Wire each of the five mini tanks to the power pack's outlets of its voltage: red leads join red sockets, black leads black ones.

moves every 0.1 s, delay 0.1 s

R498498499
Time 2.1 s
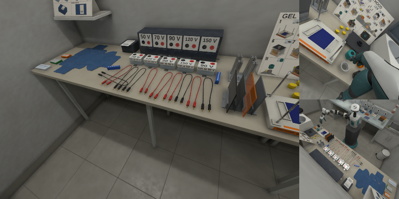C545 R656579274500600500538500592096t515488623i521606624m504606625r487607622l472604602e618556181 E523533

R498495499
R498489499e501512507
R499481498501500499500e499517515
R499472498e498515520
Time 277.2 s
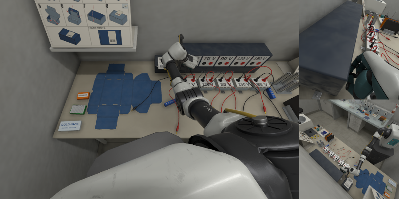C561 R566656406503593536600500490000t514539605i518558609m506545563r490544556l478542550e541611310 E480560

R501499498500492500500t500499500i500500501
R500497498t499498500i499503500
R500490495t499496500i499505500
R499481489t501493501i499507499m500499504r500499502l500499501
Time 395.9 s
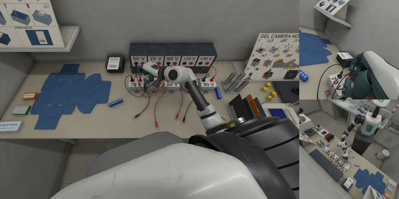C561 R491635361456589514440459569010t517529606i518565608m507544574r490540566l479539560e570623277 E480560

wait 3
R499499500
hold
R498499500
hold
hold
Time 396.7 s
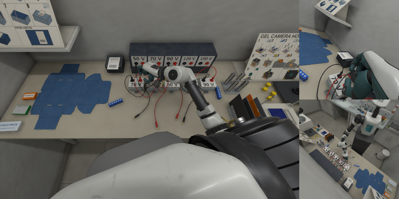C561 R491635361456589514440459569010t517529606i518565608m507544574r490540566l479539560e570624277 E480560

hold
R497506488497499499500
R495516476494498498500
R493528463490497497500
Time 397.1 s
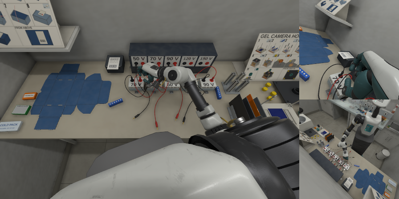C561 R490638357457590510439462570010t517529606i518565608m507544574r490540566l479539560e569624274 E480560

R492536456488497497500
R491543452485498497500
R492546451483499497500
R493547454481499497500
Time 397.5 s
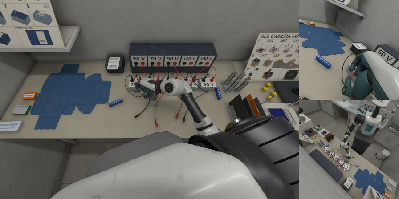C561 R487653340460591493436477573010t517529606i518565608m507544574r490540566l479539560e566628263 E480560

R494548457481500497500
R495545467482501497500
R496537478485502497500
R498522490491501498500
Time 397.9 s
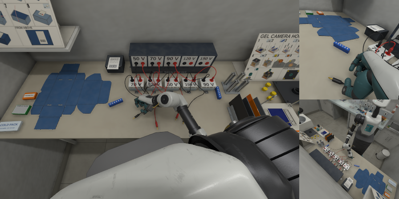C561 R486669327463589475436495577010t517529606i518565608m507544574r490540566l479539560e562630256 E480560

R499509497
hold
hold
hold
R492504495
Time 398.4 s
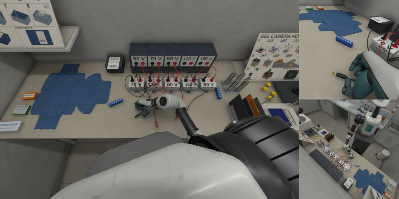C561 R486673325464588470436500577010t517529606i518565608m507544574r490540566l479539560e560630255 E480560

R486510491500501500500
R486516489
R490516493
R495513497
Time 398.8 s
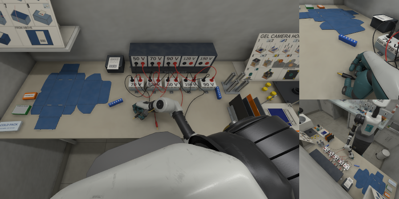C561 R482678322463588470437500578010t517529606i518565608m507544574r490540566l479539560e555631251 E480560

R498509499
hold
hold
hold
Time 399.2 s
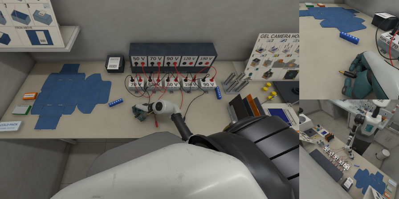C561 R481680322463588470437500578010t517529606i518565608m507544574r490540566l479539560e554631251 E480560

R499500500t500505501i500495500
hold
Rt500504500i500495500
Ri501495500
Rt500501500i501495500
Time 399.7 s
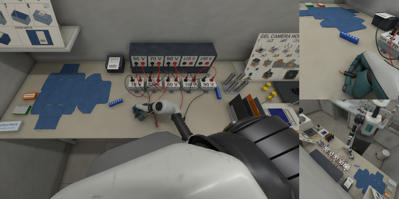C561 R481680322463588470437500578003t518534606i518560608m507544574r490540566l479539560e554631251 E480560

Rt500502500i501495500
Rt501510494i502489493m500500499r500500499l500500499
Rt503522486i505479484m500500497r500500497l500500497
Rt504526481i506476480
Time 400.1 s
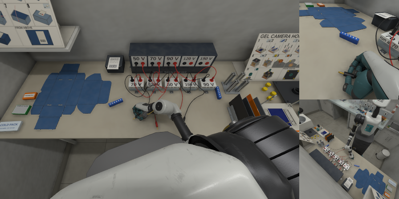C561 R481680322463588470437500578000t518535606i519556608m507544573r490540565l479539559e554631251 E480560

Rt503522486i505479485m500500497r500500497l501500497
Rt502518489i504482488m500500497r500500497
Rt502515491i504484490m500500497r500500497l501501498
Rt502518488i504482487m500500497r500500497l500500498
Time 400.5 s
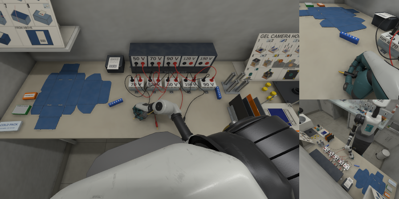C561 R481680322463588470437500578000t518536606i519556608m507544568r490540561l479540555e554631251 E480560

Rt503521486i505479485m500500497r500500497l500500498
Rt503524483i505477482m500500497l500500498
R499497500501500500500t504527479i507474478m500500497r500501498l500501498
R498481504506498501500t504529477i507473476m500500497
R496462509512496502500t504527479i506474477m500501498r499501498l500501499
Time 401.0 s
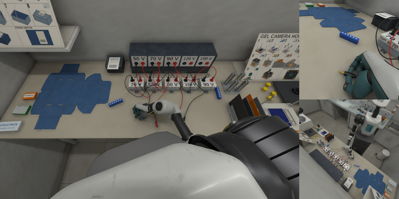C561 R482680322463588471437500578000t518536606i519556608m507544565r490540558l479540553e554631251 E480560

R496441513520494502500t504523483i506476481m500501498l500501498
R497430514525492502500t503519487i505479485m500501497r500501497
R499423512531488500500t502516490i504483489r500501498l500501498
R501422510534485497500i504483488m500501499r500501499
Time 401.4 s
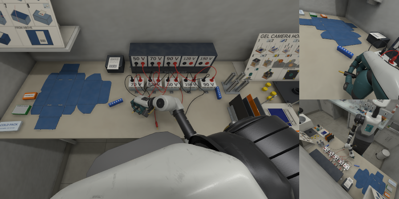C561 R481659327463592492431478569000t518536606i519556608m507545561r490542555l478542550e559630252 E480560

R504423508539482493500t503519487i505480486m500500501r499502500
R506428507542480489500t503522484i505478483l500500501
R508436505544478485500t504525481i506476480
R510445504543478482500t504527479i507474477m500500501r500500501
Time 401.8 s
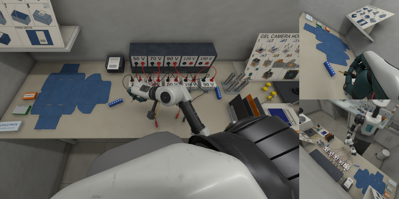C561 R483634332468591526417460539000t518536606i519556608m507545561r490543555l478542550e564629256 E480560

R512455504541479479500t504528477i507473475
R513462504540479477500i507473476
R513468505540479474500
R514473506539479473500
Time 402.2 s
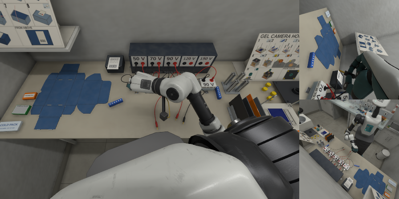C561 R488613335478570568403479489000t518537605i519556608m507545562r490543556l478542551e575624268 E480560

R515477507538480471500
R516481508537480470500
R517486510536480468500
R517490512534479467500
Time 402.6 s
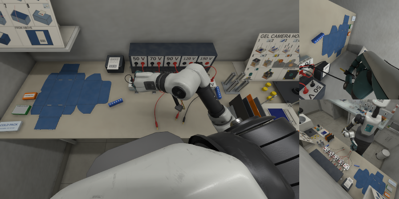C561 R494605338478542588408521467000t519538605i519556608m507545562r490543556l478542551e581619274 E480560

R518493513532479465500
R519495515531479463500t503526479i507472475
R520498516529479462500
R521501518527478461500
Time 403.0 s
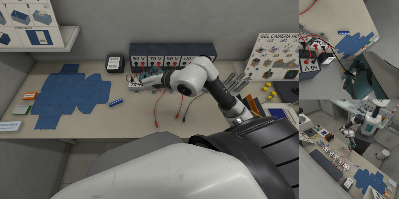C561 R501601344463513592445576467000t518538605i519557608m507545562r490543556l478542551e593608281 E480560

R523504519524477460500
R525506521522477460500
R528509524519476459500
R531512527517476458500
